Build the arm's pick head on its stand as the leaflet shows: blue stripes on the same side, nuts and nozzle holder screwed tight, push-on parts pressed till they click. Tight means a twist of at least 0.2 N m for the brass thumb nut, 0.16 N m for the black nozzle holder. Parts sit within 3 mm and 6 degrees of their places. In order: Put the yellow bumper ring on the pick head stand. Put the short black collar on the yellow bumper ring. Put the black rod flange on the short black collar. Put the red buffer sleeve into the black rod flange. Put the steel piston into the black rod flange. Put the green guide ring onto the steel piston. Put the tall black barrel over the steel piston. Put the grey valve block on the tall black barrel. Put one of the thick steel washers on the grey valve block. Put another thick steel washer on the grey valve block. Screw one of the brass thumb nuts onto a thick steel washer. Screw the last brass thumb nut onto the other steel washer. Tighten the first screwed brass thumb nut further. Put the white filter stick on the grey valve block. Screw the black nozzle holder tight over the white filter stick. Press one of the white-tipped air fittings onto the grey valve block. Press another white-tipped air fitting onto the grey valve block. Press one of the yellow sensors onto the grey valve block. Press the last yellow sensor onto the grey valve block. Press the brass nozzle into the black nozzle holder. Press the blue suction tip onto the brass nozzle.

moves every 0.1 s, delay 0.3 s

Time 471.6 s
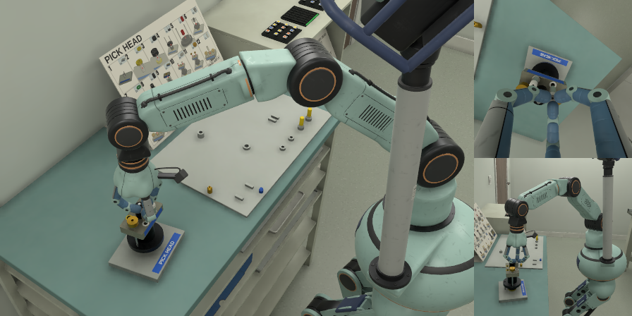C545 R452717423500600500449500414007t500488632i510505632m490505632e536638444

hold
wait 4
R500502500501500499500
R500503499502500499500
R500504499
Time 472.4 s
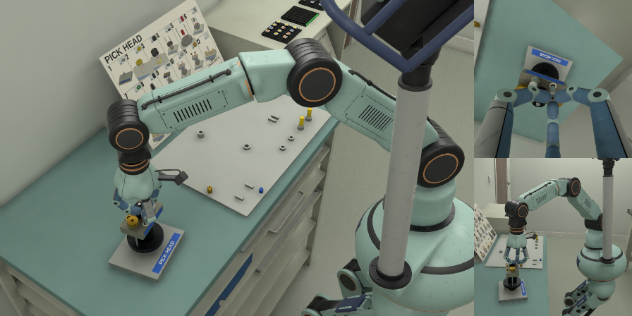C545 R452718423500600500449500414007t500488632i510505632m490505632e536638444

R500504500t500512491m515490486
R500505501
R500506500
R500507500
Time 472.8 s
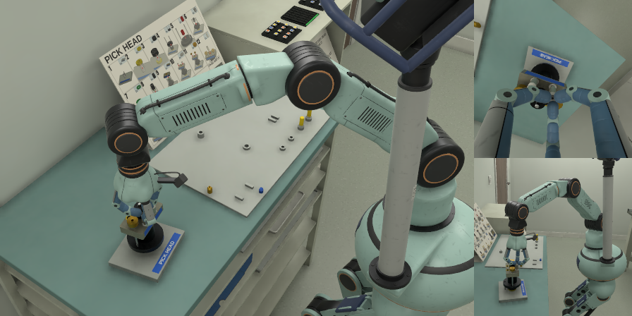C545 R452719423501600502449502414007t500488632i510505632m490505632e535639443

R500507500
R500509500
R499512500
R499513500m516491487
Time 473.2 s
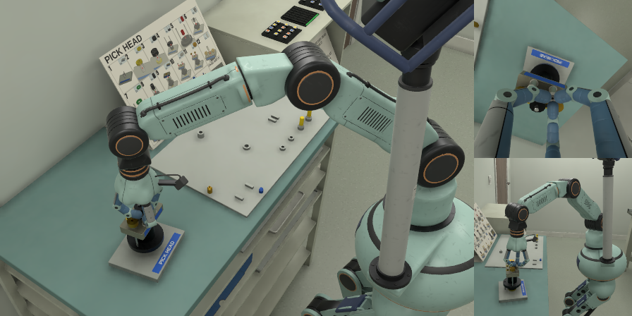C545 R453721423500600502449502414007t500488632i510505632m490505632e535639443

R499513500
hold
hold
R499509501
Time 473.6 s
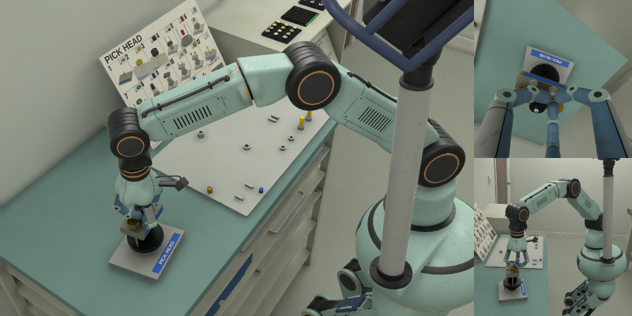C545 R453721423500600502449501414007t500488631i510506631m490506631e535640443

R499505501
R499502501
R500500500
R500499500
R500498500
hold
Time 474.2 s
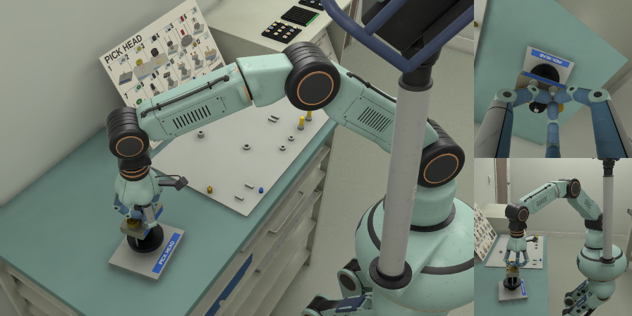C545 R452721423500600502449502414007t500488632i510506632m490506632e535640443

R500498500
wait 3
Rt500506496i491495494m509495494
Rt500500499i499500500m501500500
Rt500498500i502501500m498501500
Rt500496500i504502500m496502500
Rm496502500
hold
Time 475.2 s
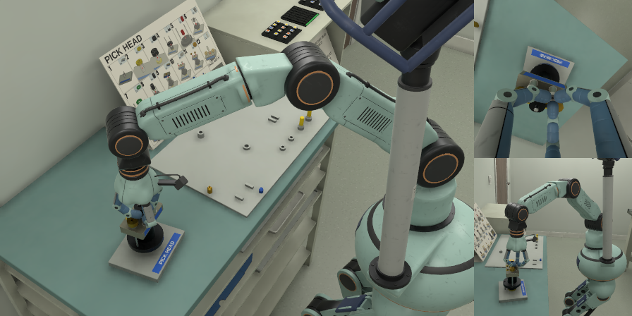C545 R452720423501600502449502414007t500488632i510505633m490505633e535639443

Ri501501500m499501500
hold
hold
hold
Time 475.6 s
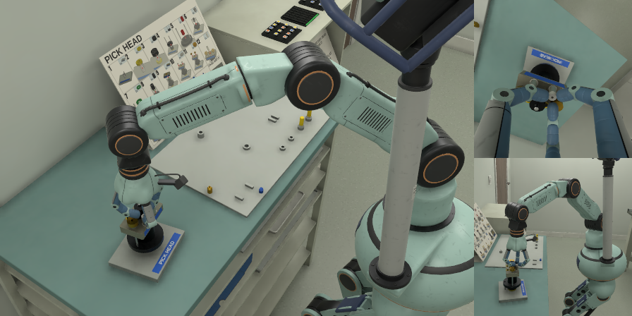C545 R452720423501600502449502414015t500484633i514507633m486508633e535639443

R500493500t500497500i503502500m497502500
R501485502
R509483510500502500500
R517486520500505500500
R525495530500507500500
R532505537500508500500
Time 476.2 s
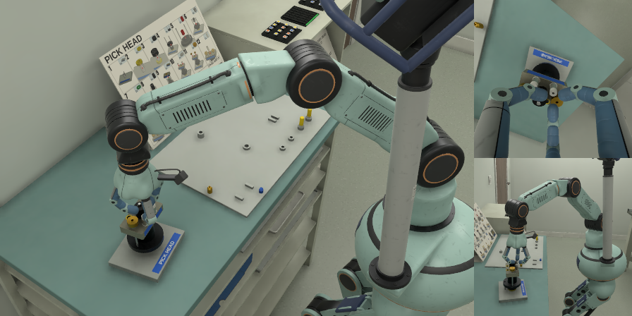C545 R454715424501600502448502415021t500481633i516509633m484509633e537637445

R535510540500508500500
R534510539500508500500
R534510540500509499500
R534510540500509499500
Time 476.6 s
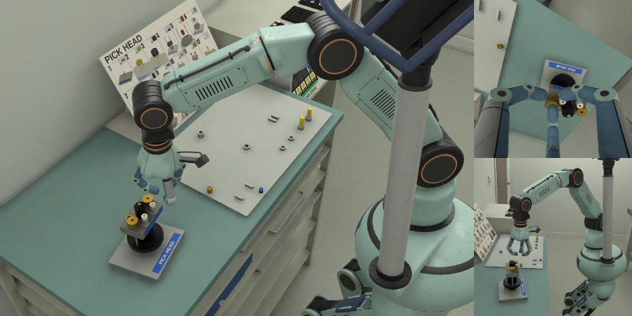C545 R465716437500600501440501420022t500481633i517509633m483510633e545628451

R534510540500508500500
R534510540501508500500
R534511540501509499500
R534511540500509499500
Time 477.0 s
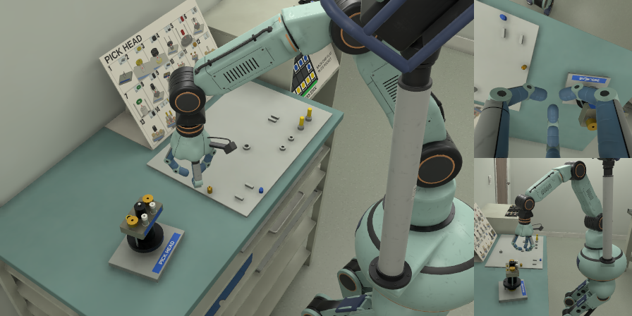C545 R481721457500600501429500429022t500481633i517509633m483510633e559618461

R534511540500508499500
R534510539501508500500
R534510540501509500500
R534510540500509499500
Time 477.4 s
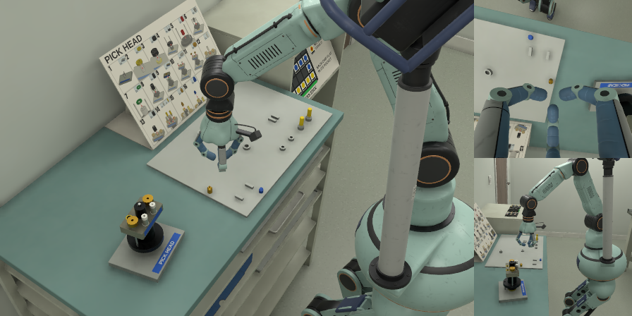C545 R496725475500600500421500439022t500481633i517509633m483510633e568614467

R534511540500508499500
R533510539501508500500
R533510539501509500500
R533510539501509499500
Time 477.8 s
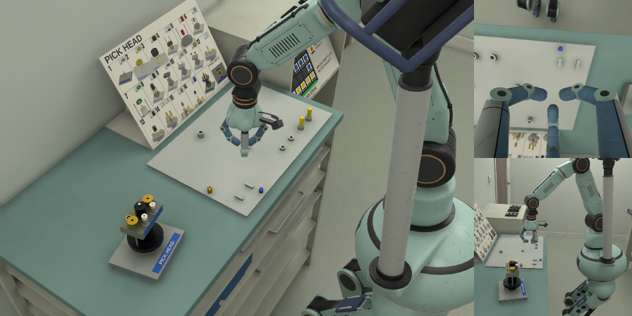C545 R511730493500600500413500450022t500481633i517509633m483510633e575611471

R533510540501508499500
R534511540500508500500
R534511541500509500500
R533510540501508499500
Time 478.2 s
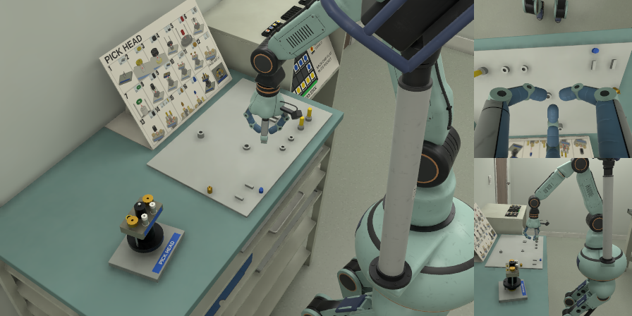C545 R525734510500600500408500461022t500481633i517509633m483510633e578611476

R533510540501509499500
R532510539501508499500
R529510535501507500500
R523508528501506500500
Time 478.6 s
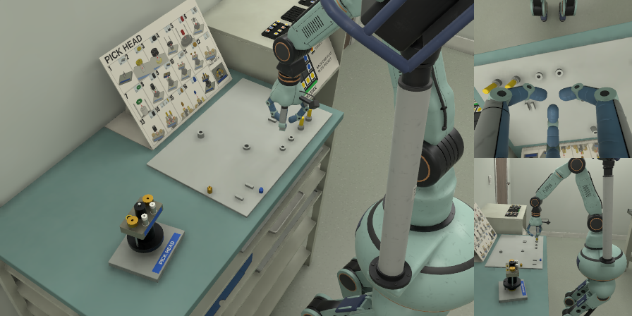C545 R538738526500600500404500472022t500481633i517509633m483510633e580612481

R516507519500504499500
R508506511500502499500
R504506505
R501504501501501500500
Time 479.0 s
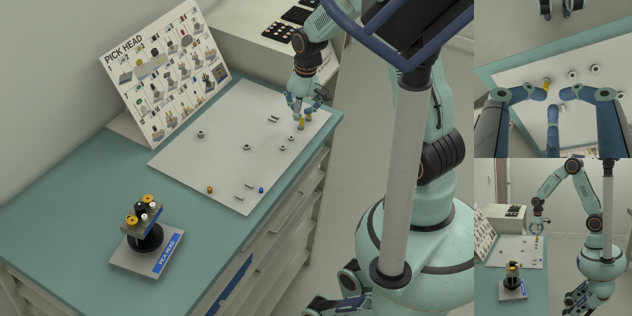C545 R550743540500600499402500482022t500481633i517509633m483510633e581615490

R500502500
hold
hold
hold
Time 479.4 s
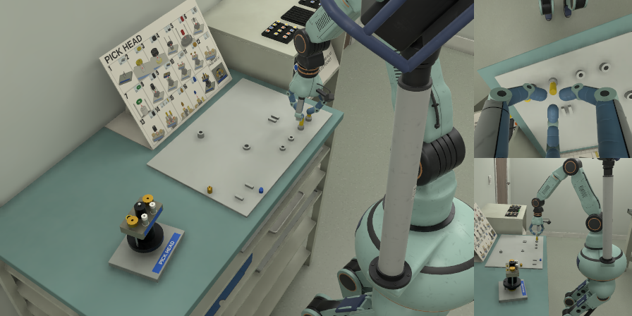C545 R551745542500600500401500484022t500481633i517509633m483510633e580616491

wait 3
R500505500
R500509500
R499509500
R500507500
R500505500
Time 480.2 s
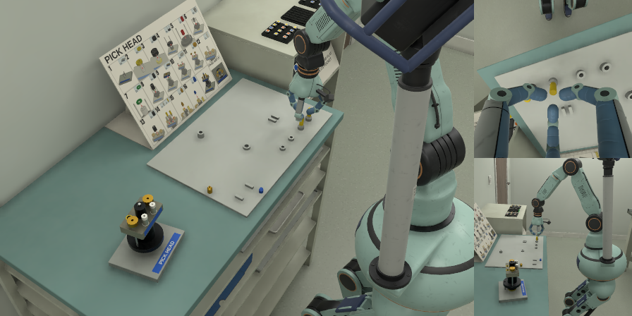C545 R551746542500600500401500484022t500481633i517509633m483510633e580617493

R500504500
hold
hold
hold
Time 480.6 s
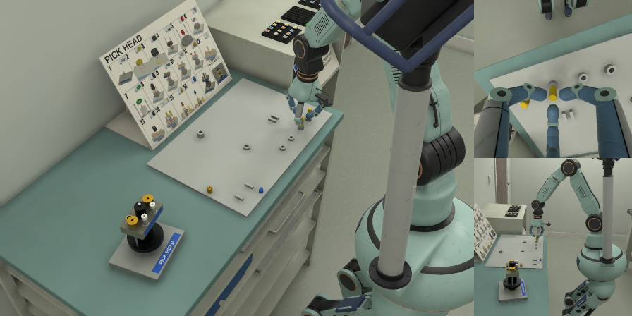C545 R551749542500600500401500484022t500481633i517509633m483510633e579618494

Rt500506500i496498500m505497500
hold
Rt500505500i495498500m505497500
Rt500504500i495497500m505497500
Rt500504500i496497500m505497500
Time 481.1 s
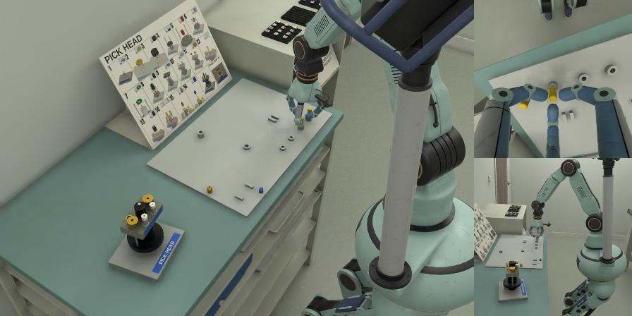C545 R551749542500600500401500484015t500486633i514508633m487508633e579618494

Rt500500499i499499499m501499499
Rt500504496i493496494m507496494
Rt500508493i488493490m512493489
R500496500t500506496i492496494m508496494
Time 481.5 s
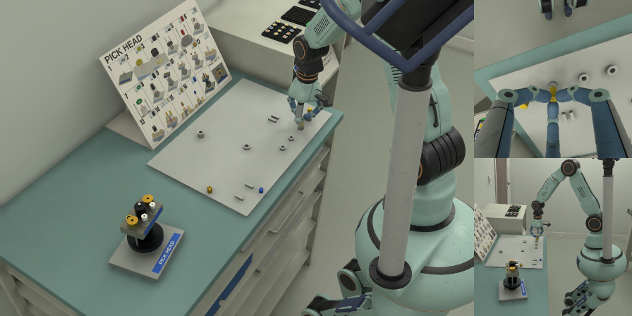C545 R551749542500600500401500484008t500488633i511506634m490506634e579618494

R500489500t500505497i493496495
R494483494500501500500i492496494
R485481484500503500500t500506496i491495494m509495493
R475483474500505500500
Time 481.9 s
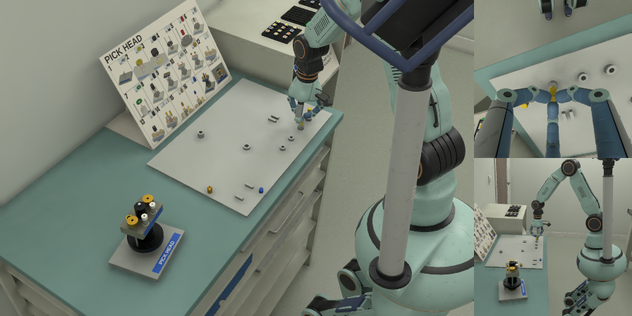C545 R551747542500600500401500484007t500488632i511506632m490506632e580617493

R469485467500507500500t500507495i490494492m510494492
R465486463500508500500
R464486462499508500500t500508494i489494491m511493491
R463486462499508500500
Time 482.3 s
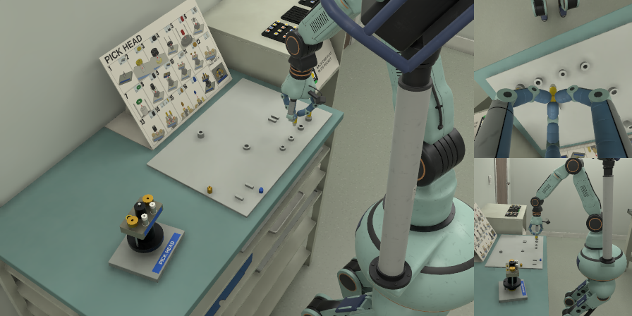C545 R541739532500600501400500491007t500488632i511506632m490505632e580613484

R463486462499508501500t500509494i488493490m513493490
R464486462499508501500i487492490m513492489
R464486462499509501500t500510493i486492489m514492488
R464487463499508500500
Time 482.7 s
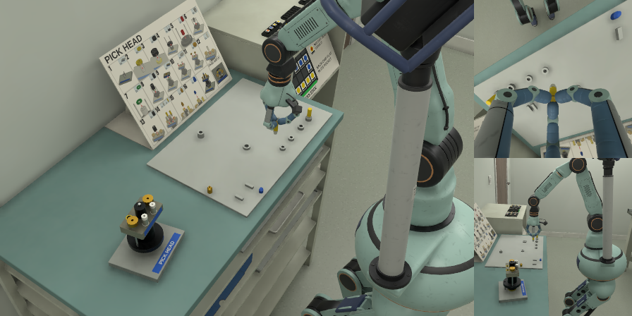C545 R526733515501600501400501503007t500489632i511506632m490506632e578611477

R464487463499508500500t500511492i485491487m515491487
R464487463499508501500
R463486462499508501500t500512491i484491486m516491486
R464486463499508501500
